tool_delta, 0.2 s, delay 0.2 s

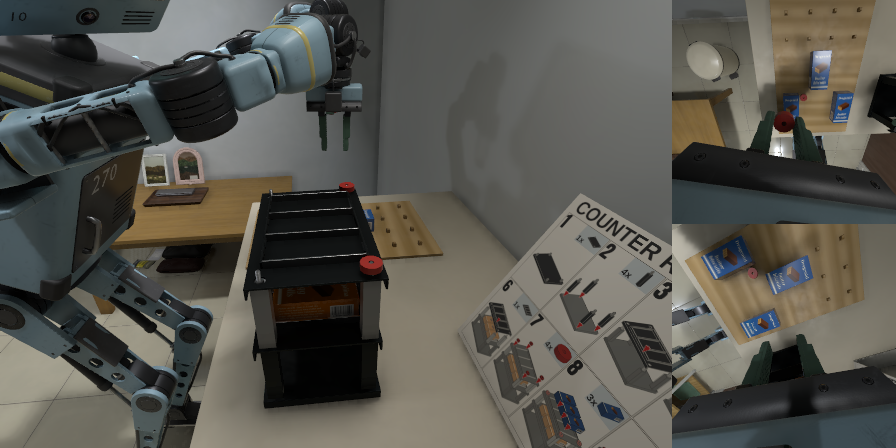R -6 221 759, -1 100 1, 100 1 -5, 35. L -16 184 962, 0 100 -1, -17 -1 -98, 27. Base. Camera 1307, -1 48 88, 100 2 0

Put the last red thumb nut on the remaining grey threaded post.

R499500500500500500500 L500501500500500500473 B449539577
